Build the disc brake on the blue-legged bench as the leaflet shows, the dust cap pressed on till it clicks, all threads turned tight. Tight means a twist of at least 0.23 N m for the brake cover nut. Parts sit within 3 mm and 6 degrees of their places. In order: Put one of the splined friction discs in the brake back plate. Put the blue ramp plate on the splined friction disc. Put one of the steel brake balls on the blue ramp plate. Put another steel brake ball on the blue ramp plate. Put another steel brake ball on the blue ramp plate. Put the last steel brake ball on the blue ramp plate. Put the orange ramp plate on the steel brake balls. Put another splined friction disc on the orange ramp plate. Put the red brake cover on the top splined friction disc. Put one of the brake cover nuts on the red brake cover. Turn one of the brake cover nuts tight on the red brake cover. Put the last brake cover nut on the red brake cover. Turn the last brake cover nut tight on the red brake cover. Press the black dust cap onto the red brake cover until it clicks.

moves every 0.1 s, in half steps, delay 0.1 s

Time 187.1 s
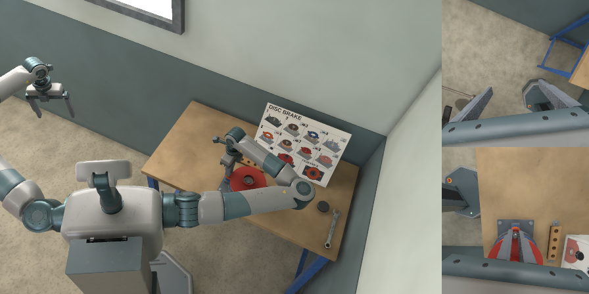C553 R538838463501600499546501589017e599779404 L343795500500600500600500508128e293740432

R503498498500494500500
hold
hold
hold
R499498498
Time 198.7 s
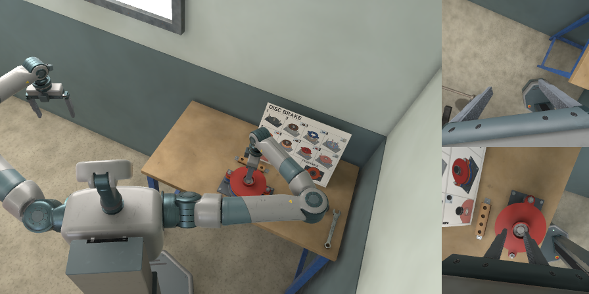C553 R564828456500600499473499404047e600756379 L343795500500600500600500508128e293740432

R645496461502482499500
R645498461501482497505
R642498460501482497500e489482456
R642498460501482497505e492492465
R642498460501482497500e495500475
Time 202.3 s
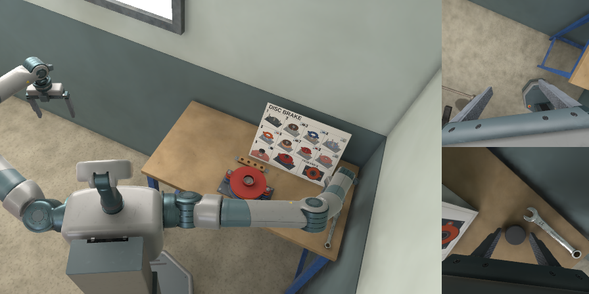C553 R654857433500600500511500401077e600760374 L343795500500600500600500508128e293740432

hold
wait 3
R499474498e498498492
R499446498e497496481
R499408498e496482480
R493382499e493474474
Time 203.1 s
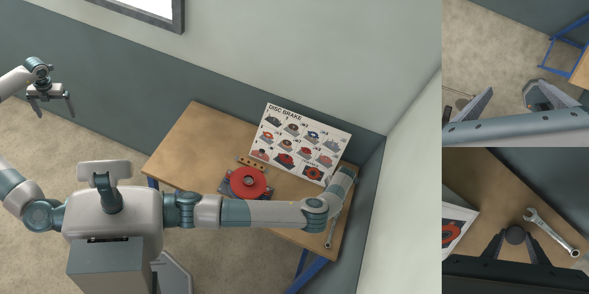C553 R654853433500600500511500401055e600759372 L343795500500600500600500508128e293740432

R470372503
R439378509
R404402517
R380430523
R363456525e487468464
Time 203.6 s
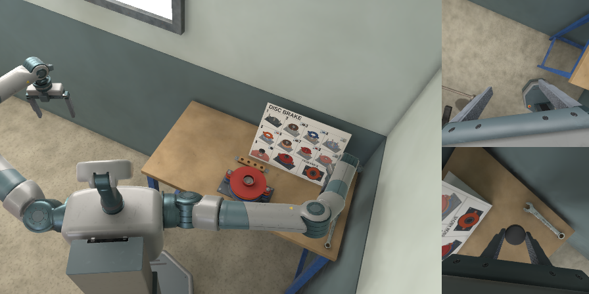C553 R646832435501600500511499401055e598752366 L343795500500600500600500508128e293740432

R354474526e489476472
R349486529e492486477
R346492528
R346496528
R346498528
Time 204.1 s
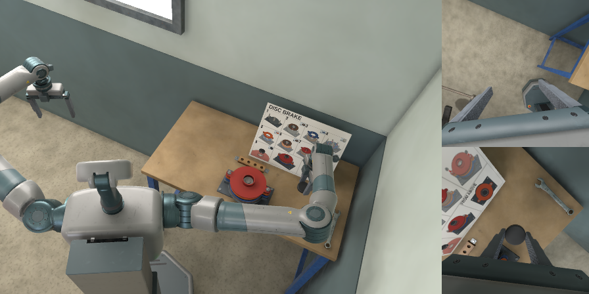C553 R619826441501600500511499401055e596746360 L343795500500600500600500508128e293740432

R346500528
R346500528e509514529
R346500528e513522541
R346500528e517534555
R349500529
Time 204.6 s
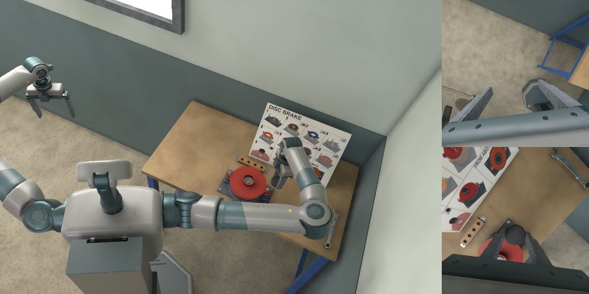C553 R586826448501600500511499401055e597747365 L343795500500600500600500508128e293740432

R357502527
R385508520
R418514513
R453516506501500502500
R478512501
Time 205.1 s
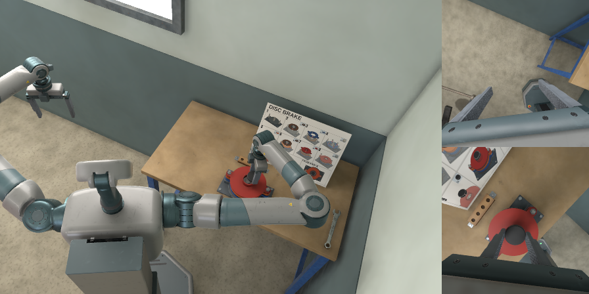C553 R564827452501600499511499401055e599754375 L343795500500600500600500508128e293740432

hold
R497504499
hold
hold
R499498498
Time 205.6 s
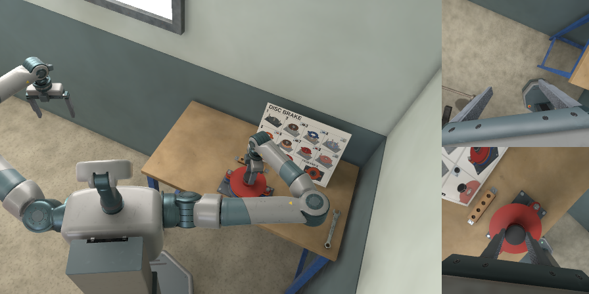C553 R561829453500600500511500401055e600755377 L343795500500600500600500508128e293740432

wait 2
R498500497
R501504497
R501510497
R501512497
R499512498
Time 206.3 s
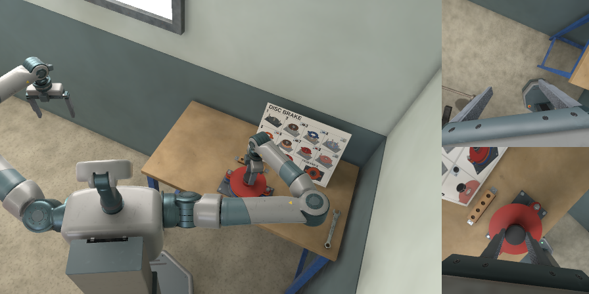C553 R561831453500600500511500401055e600755377 L343795500500600500600500508128e293740432

R498512497
R498510497
hold
hold
R499498498
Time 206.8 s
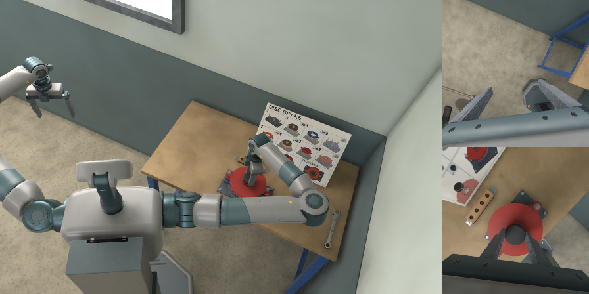C553 R561833452500600500511500401055e600755377 L343795500500600500600500508128e293740432

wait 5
R499508498
R499516498
R499524498
R499530498
R499534498
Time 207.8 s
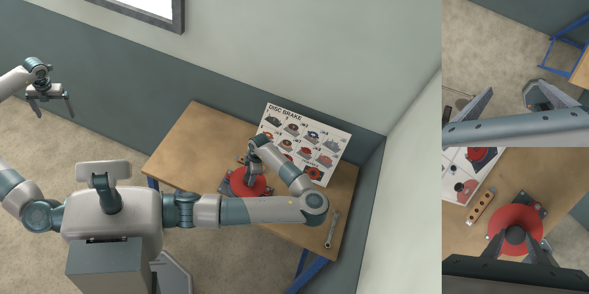C553 R561833452500600500510500401055e600755378 L343795500500600500600500508128e293740432

R499534498
R499524498
R499510498
R499502498
R499498498
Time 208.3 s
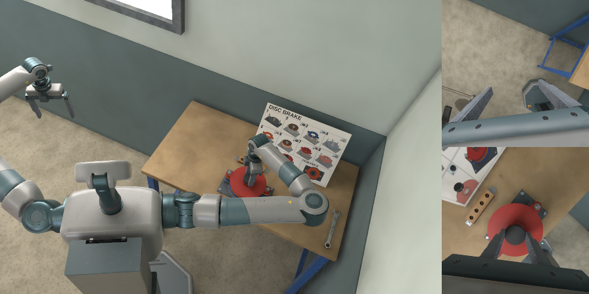C553 R561833452501600500510500401055e600755378 L343796500500600500600500508128e293740433

R499496498
hold
hold
hold
R499496498498498501515
hold
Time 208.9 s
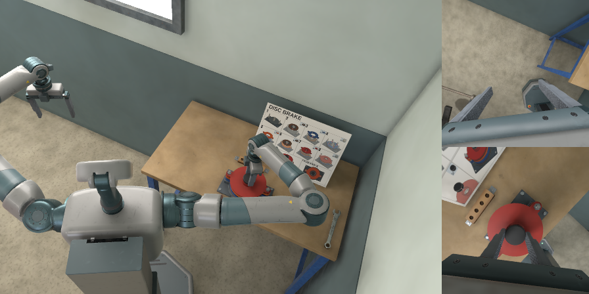C553 R561833452501600500510500401058e600755378 L343795500500600500600500508128e293740432

hold
hold
hold
hold
R499476498
R499452498
